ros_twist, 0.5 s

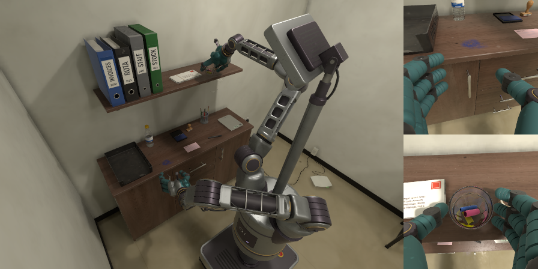R -235 -913 638, -2 -71 -70, -100 4 -1, 103, tips 0 -67 232, 37 64 235, 0 64 235, -37 64 235. L 302 -628 18, -18 -92 -36, -98 19 -1, 114, tips 0 72 232, 37 -70 235, 0 -70 235, -37 -69 235. Camera 723 282 1263, -46 -61 -65, -81 58 2

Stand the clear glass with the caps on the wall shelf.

right_twist: {linear: {x: 0.001, y: 0.064, z: 0.063}, angular: {x: 0.00, y: 0.00, z: 0.00}}
right_gripper: {position: 0.114}
right_thumb: {thumb_x: 0.000, thumb_y: 0.000, thumb_z: 0.000}
right_index: {index_x: 0.000, index_y: 0.000, index_z: 0.000}
right_middle: {middle_x: 0.000, middle_y: 0.000, middle_z: 0.000}
right_ring: {ring_x: 0.000, ring_y: 0.000, ring_z: 0.000}
left_twist: {linear: {x: 0.000, y: 0.000, z: 0.000}, angular: {x: 0.00, y: 0.00, z: 0.00}}
left_gripper: {position: 0.115}
left_thumb: {thumb_x: 0.000, thumb_y: 0.000, thumb_z: 0.000}
left_index: {index_x: 0.000, index_y: 0.000, index_z: 0.000}
left_middle: {middle_x: 0.000, middle_y: 0.000, middle_z: 0.000}
left_ring: {ring_x: 0.000, ring_y: 0.000, ring_z: 0.000}
